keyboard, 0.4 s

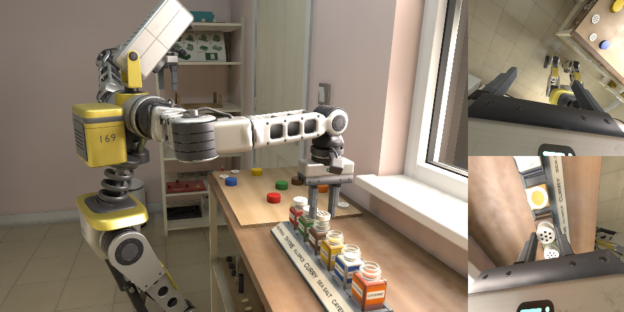R 199 327 748, -1 100 0, -98 -1 -21, 35. L -266 92 1455, 0 100 0, 58 0 -82, 110. Base. Camera 452, 0 25 97, 100 0 0

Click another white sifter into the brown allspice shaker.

R> f6 s1 x34
